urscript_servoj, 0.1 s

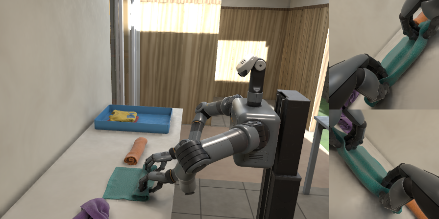R joints 44 60 -89 121 -21 -61 97, 511 -79 825, 42 0 -91, 87 28 40, 10, tips 19 41 118, 25 65 122, 6 71 123, -15 73 121. L joints 78 59 -124 124 -18 -66 122, 504 92 825, 41 1 -91, -88 26 -39, 11, tips 19 -41 118, 25 -65 122, 6 -72 123, -15 -73 121. Torso joints 628. Base. Camera 321 1264 1605, 10 -95 -30, -99 -11 3
servoj([0.7763, 1.0519, -1.5597, 2.1202, -0.3657, -1.0683, 1.6864]) # right
rq_move(227) # right
set_thumb([0.019, 0.041, 0.118]) # right
set_index([0.025, 0.065, 0.122]) # right
set_middle([0.006, 0.071, 0.123]) # right
set_ring([-0.015, 0.073, 0.121]) # right
servoj([1.3527, 1.0335, -2.1657, 2.1582, -0.3088, -1.1522, 2.1252]) # left
rq_move(226) # left
set_thumb([0.019, -0.041, 0.118]) # left
set_index([0.025, -0.065, 0.122]) # left
set_middle([0.006, -0.072, 0.123]) # left
set_ring([-0.015, -0.073, 0.121]) # left
set_torso([0.628])
set_base([0.000, 0.000, 0.0000])

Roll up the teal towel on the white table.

servoj([0.7744, 1.0502, -1.5587, 2.1107, -0.3703, -1.0624, 1.6895]) # right
rq_move(255) # right
set_thumb([0.020, 0.051, 0.115]) # right
set_index([0.025, 0.054, 0.120]) # right
set_middle([0.006, 0.062, 0.122]) # right
set_ring([-0.014, 0.065, 0.121]) # right
servoj([1.3471, 1.0272, -2.1630, 2.1441, -0.3163, -1.1514, 2.1295]) # left
rq_move(255) # left
set_thumb([0.019, -0.047, 0.117]) # left
set_index([0.024, -0.056, 0.121]) # left
set_middle([0.006, -0.064, 0.123]) # left
set_ring([-0.014, -0.065, 0.121]) # left
set_base([0.000, 0.000, 0.0002])
